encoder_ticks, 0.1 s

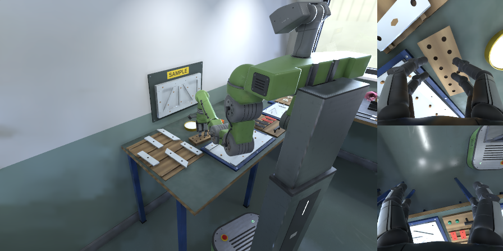R joints 80 -20 92 41 118 150 -52, 149 -602 129, 0 0 -100, 0 100 0, 126, tips 18 -74 147, 18 74 147, -18 74 147, -18 -74 147. L joints -12 -2 61 52 122 145 -65, 524 98 69, 0 0 -100, 94 -34 0, 48, tips 18 32 147, 18 -32 146, -18 -32 147, -18 32 146. Torso joints 681. Base. Camera -451 717 809, 76 -41 -51, -47 -88 0
2963,1824,3099,2511,3394,3753,1456,126,18,-74,147,18,74,147,-18,74,147,-18,-74,147,1906,2029,2737,2645,3437,3701,1307,48,18,32,147,18,-32,146,-18,-32,147,-18,32,146,681,0,0,2048

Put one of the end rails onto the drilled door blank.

2962,1824,3098,2512,3394,3752,1456,126,18,-74,147,18,74,147,-18,74,147,-18,-74,147,1978,2052,2748,2596,3458,3665,1153,48,18,32,147,18,-33,146,-18,-32,147,-18,33,146,681,0,0,2048
